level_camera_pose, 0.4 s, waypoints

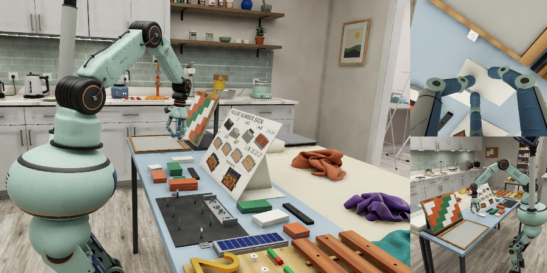R -135 328 1511, -9 100 -4, 93 10 35, 33, tips 0 -15 142, 28 9 146, -28 8 146. Base. Camera 1232, 1 21 98, 100 -3 0
R466582628491600496593510535033t500500500i500500500m500500500 B500500500

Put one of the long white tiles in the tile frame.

R457591651491600498594509532018i481496493m519496493
